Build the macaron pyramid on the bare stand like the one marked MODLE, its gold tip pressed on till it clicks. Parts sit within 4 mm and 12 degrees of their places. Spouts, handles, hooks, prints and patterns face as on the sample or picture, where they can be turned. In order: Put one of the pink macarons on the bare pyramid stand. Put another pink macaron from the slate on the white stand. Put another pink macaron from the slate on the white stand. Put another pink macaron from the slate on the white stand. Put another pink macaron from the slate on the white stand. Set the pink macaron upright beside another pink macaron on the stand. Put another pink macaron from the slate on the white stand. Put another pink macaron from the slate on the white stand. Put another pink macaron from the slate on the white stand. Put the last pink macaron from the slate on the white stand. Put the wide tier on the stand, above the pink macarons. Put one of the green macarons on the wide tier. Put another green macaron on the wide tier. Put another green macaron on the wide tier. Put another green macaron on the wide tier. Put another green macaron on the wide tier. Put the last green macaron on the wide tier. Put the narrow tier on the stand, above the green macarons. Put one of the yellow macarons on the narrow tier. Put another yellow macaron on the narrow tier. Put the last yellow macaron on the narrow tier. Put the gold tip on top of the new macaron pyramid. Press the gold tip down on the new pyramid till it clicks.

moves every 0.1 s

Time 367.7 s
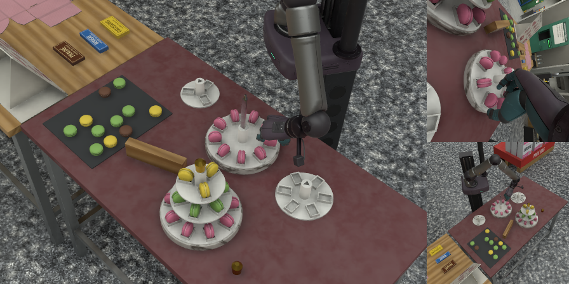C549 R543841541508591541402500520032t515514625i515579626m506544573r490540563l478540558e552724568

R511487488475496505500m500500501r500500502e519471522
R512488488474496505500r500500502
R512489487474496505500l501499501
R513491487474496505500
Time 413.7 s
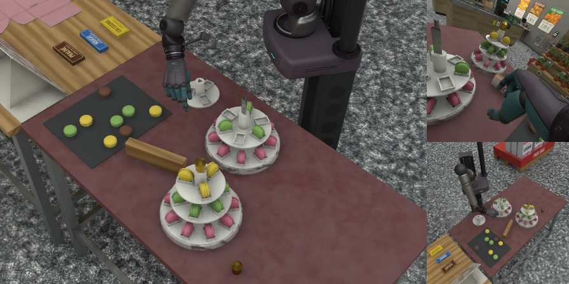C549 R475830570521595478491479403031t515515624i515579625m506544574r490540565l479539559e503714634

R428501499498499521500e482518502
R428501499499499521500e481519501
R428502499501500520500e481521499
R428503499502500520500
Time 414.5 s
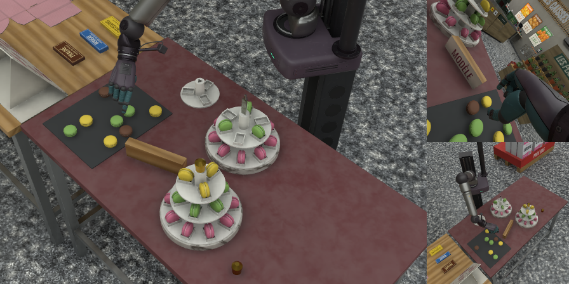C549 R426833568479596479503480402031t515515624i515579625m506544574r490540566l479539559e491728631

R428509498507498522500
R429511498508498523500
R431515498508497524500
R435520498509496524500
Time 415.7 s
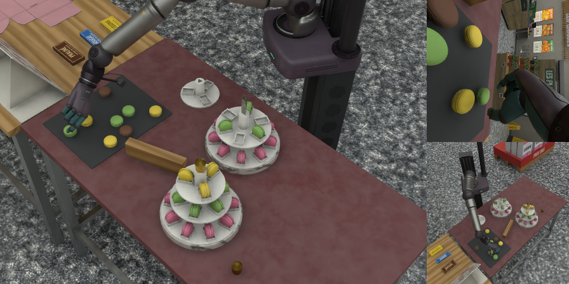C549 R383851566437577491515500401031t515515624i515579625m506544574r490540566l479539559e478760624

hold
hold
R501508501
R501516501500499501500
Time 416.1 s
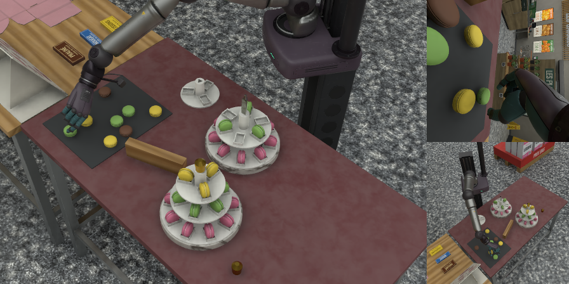C549 R383852566437577491515500401031t515515624i515579625m506544574r490540566l479539559e478761624

R502522500
R501521500
R502515501
R501507501
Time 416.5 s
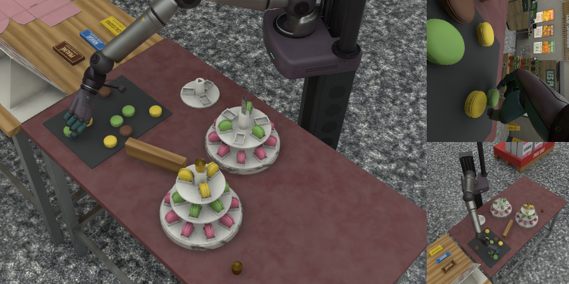C549 R383858566436576490516500401031t515515624i515579625m506544574r490540566l479539559e477766624

hold
R501500501
hold
hold
R501499500t500505500i500495500
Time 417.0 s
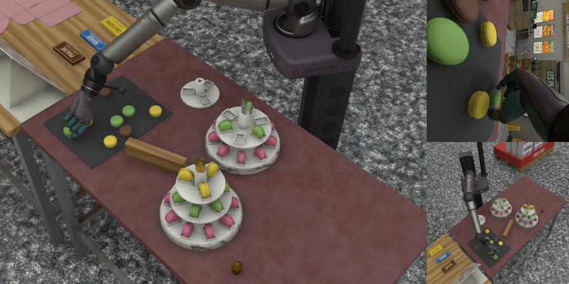C549 R383859566436576490516500401031t515515624i515579625m506544574r490540566l479539559e477767624

hold
R501499499i500495500
Rt500504500i500494500
R501498500
R501496501t501502500i501497500
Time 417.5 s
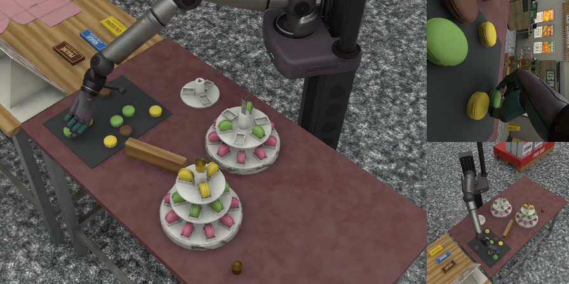C549 R383859565436576490516500401024t515520624i514573626m506544574r490540566l479539559e477767623

R502487501t501507499i502493499m500500498r500500498l500500499
R502476500t501512498i502488497m500500497r500500497l500500497
R505459496500501498500m500500497
R509447491500501496500t501513497i501487497m500500497r500500497l501500497e510459490
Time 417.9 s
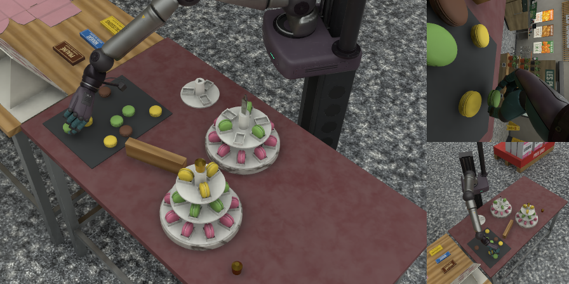C549 R383853565436577490516500401023t515520624i516571625m506544571r490540563l479539557e477762623

R519440483501502491500m500500497r500500497e516451481
R529441477501504486500m500500497l501501498e521449474
R541447472502505481500t500513498m500500497r500500497l500500498e526450468
R550455472502506478500
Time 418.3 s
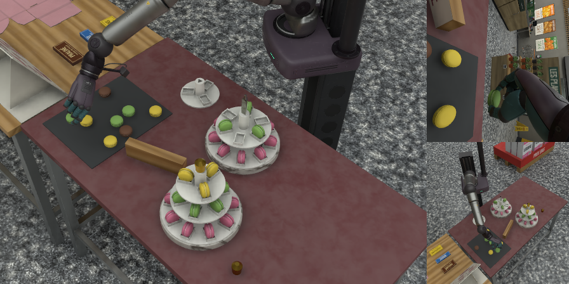C549 R391835558446584493513500401022t515520624i515571625m506544568r491540560l479540554e484745617

R557464472502506477500m500500497r500501497l500500498
R562471474501506476500
R565477476501506476500m500500497
R567481477501506476500t501514498m500501498r499501499l500501499
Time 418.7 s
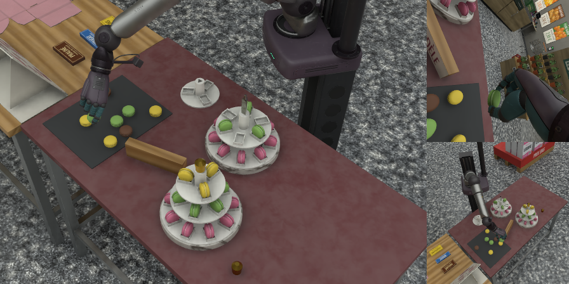C549 R411826550469595498506500400022t515520624i515571625m506544564r491541558l479540552e493732608

R568484479501505477500e525474486
R569487480500505477500
R570490483499505477500t501513498r500501499l500501499
R571492484499505477500
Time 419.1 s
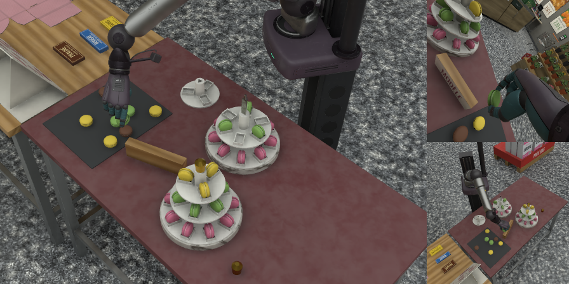C549 R434822544494600500500500400023t515520625i515572625m506545563r490542557l478541551e502724604

R571494485499505477500
R572495486499505477500e517483498
R572497488498506477500e515485501
R572498490498506477500e513487503
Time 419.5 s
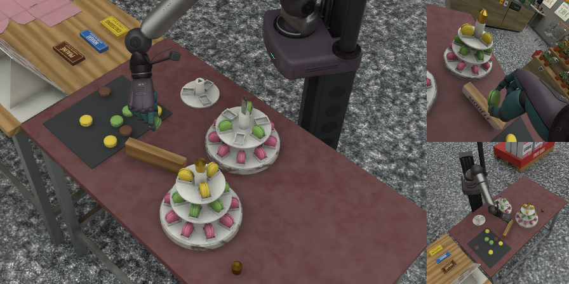C549 R458820540519598499494500400023t515520625i515572625m506545563r490542556l478542551e508718603

R572500491497506477500e511489503
R573501493497505477500e509491504
R573503495497505476500
R573505498496505476500
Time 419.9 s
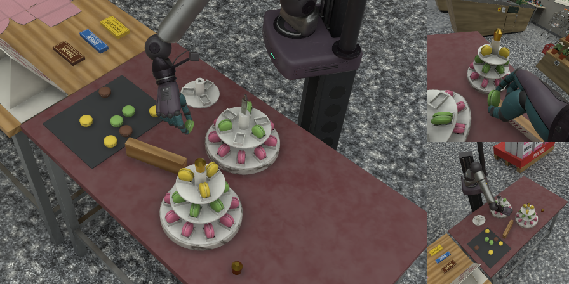C549 R482821537543590495488500401023t515520625i515572625m506545563r490542556l478542551e512714605

R572507501496506475500t502514497i501488498r500501499
R570510504495506475500
R563513508495506476500
R555516511495505479500
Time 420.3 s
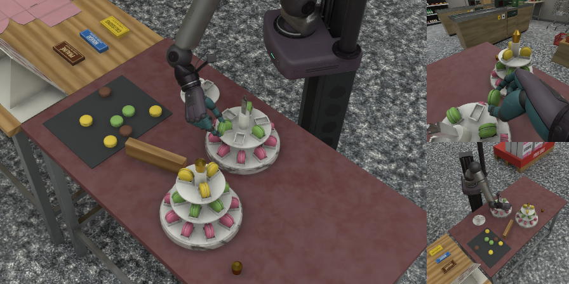C549 R505823538565575488481500402022t516521624i515573626m506545563r490543556l478542551e511714606

R540518512497504485500e481515505
R527519512498502490500
R515515509
Rt501512498
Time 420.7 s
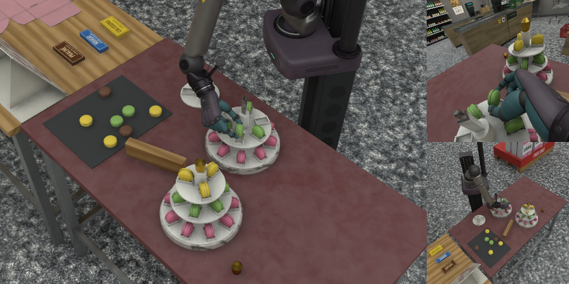C549 R516829542574565484478501402022t516522624i515573626m506545563r490543556l478542551e505718608

hold
hold
hold
R500505502500499501500
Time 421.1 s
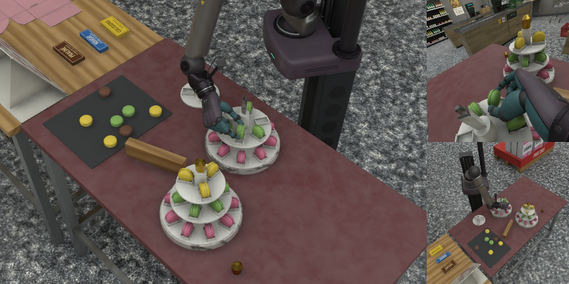C549 R516830542575564484478501402023t516521625i515572626m506545563r490543556l478542551e504719608

R500510502
R500514502499499501500
R500514501499499501500
hold
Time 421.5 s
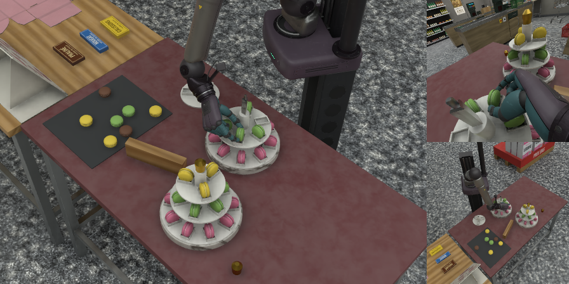C549 R516834542574565484479500402023t516521625i515572626m506545563r490543556l478542551e502722606

R501505501
hold
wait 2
R501499501t500509498i501490498
R501498501t500503500i500497500
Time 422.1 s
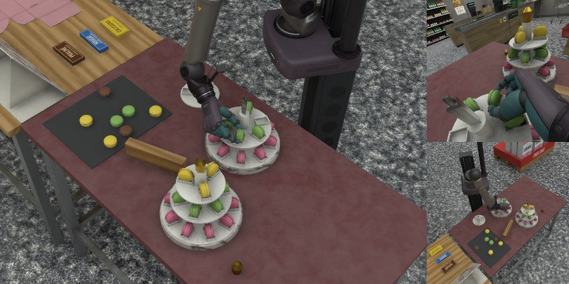C549 R516835542574565484480500402023t516521624i515572626m506545563r490543556l478542551e501723606

R501497501t500499500i500501500
R501495502t500497500i500503500
R500488502t500495500i500505500
R498481503500502500500t500494500i500506500m500499505r500498504l500499504
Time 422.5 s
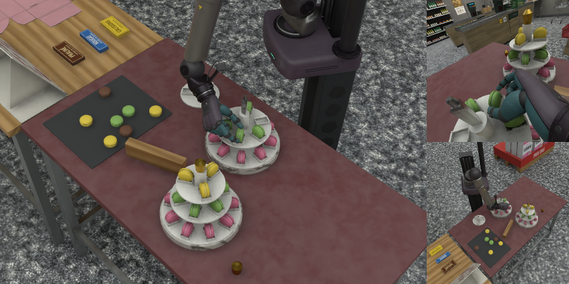C549 R516833542574565484480500402029t516517625i515577626m506545563r490543556l478542551e502722606

R488472507500507501500t499497500i500503500m500498507r500499503l500499503
R478468512500513501500m500498507r500498506l501498506
R464470518500518501500m500500506l500499503
R454475523500522501500l500500503
